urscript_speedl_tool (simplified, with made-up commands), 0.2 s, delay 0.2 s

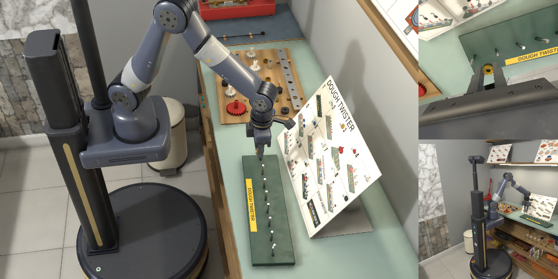R 137 1057 995, 0 100 1, 3 1 -100, 21. Base. Camera 1162, -1 71 70, 100 2 0

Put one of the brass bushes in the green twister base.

speedl(in_tool([-0.001, 0.006, 0.005, 0.00, 0.00, 0.00]), a=5)
rq_move(215)
set_base([0.000, 0.000, 0.00])
